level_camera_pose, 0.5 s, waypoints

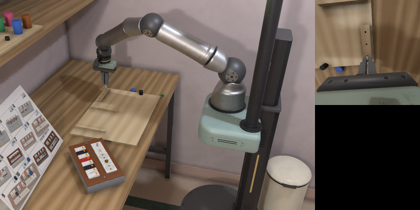R -246 926 1686, 0 100 0, -97 -1 25, 5. Base. Camera 996, 1 53 85, 100 -2 0
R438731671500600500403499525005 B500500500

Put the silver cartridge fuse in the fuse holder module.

R441721644500600501403500525000
